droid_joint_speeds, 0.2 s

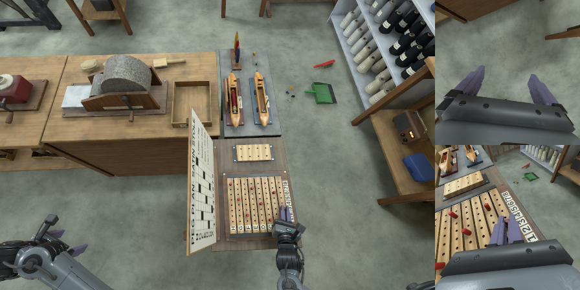R joints -41 22 -37 100 60 -8 -152, 212 -294 36, 76 -37 -54, -44 -90 0, 10. L joints -5 -5 46 110 30 -102 66, 267 504 123, 10 -5 -99, -63 -78 -3, 94. Torso joints 592. Base. Head -12 68. Camera 216 -12 888, 37 -8 -93, -21 -98 0

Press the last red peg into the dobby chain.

[0.01, -0.01, 0.00, -0.04, -0.01, 0.01, 0.02, 1.00, 0.00, 0.00, 0.00, 0.00, 0.00, 0.00, 0.00, 0.00, 0.000, 0.000, 0.000, 0.00, 0.00, 0.00]
